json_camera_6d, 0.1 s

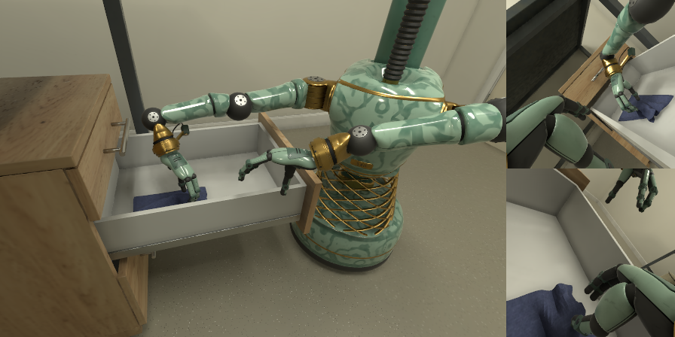R -168 64 666, -2 82 58, 66 45 -60, 34, tips 13 16 104, 18 63 105, 4 63 105. L 23 29 533, -49 71 51, 87 39 30, 81, tips 13 10 103, 18 -89 104, 3 -89 105. Camera 820, 4 -81 -59
{"right": {"position": [-0.168, 0.064, 0.666], "rotation": [0.750, -0.368, 0.550, 0.661, 0.447, -0.602], "gripper": 0.034, "thumb": [0.013, 0.016, 0.104], "index": [0.018, 0.063, 0.105], "middle": [0.004, 0.063, 0.105]}, "left": {"position": [0.023, 0.029, 0.533], "rotation": [-0.019, -0.589, 0.808, 0.872, 0.386, 0.302], "gripper": 0.081, "thumb": [0.013, 0.010, 0.103], "index": [0.018, -0.089, 0.104], "middle": [0.003, -0.089, 0.105]}}

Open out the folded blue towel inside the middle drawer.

{"right": {"position": [-0.170, 0.063, 0.667], "rotation": [0.759, -0.360, 0.543, 0.651, 0.460, -0.604], "gripper": 0.034, "thumb": [0.013, 0.016, 0.104], "index": [0.018, 0.063, 0.105], "middle": [0.004, 0.063, 0.105]}, "left": {"position": [0.023, 0.030, 0.533], "rotation": [-0.019, -0.589, 0.808, 0.872, 0.386, 0.302], "gripper": 0.081, "thumb": [0.013, 0.010, 0.103], "index": [0.018, -0.089, 0.104], "middle": [0.003, -0.089, 0.105]}}
